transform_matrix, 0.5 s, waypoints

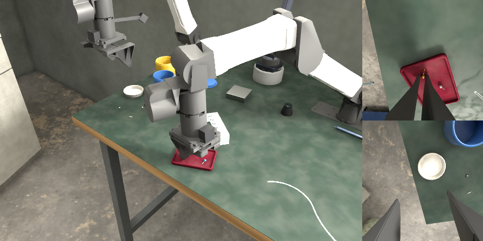R 400 -293 118, 2 -1 -100, -6 100 -1, 75. L 504 68 16, 0 10 -100, -100 10 1, 10. Camera 912 453 518, -59 -56 -58, -69 73 -1
right matrix: -0.998 -0.055 0.024 0.400 -0.055 0.998 -0.009 -0.293 -0.023 -0.011 -1.000 0.118; gripper: 0.075
left matrix: -0.096 -0.995 0.001 0.504 -0.991 0.096 0.097 0.068 -0.097 0.008 -0.995 0.016; gripper: 0.010

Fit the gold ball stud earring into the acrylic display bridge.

left matrix: -0.096 -0.995 0.001 0.504 -0.991 0.096 0.097 0.069 -0.097 0.008 -0.995 0.016; gripper: 0.004
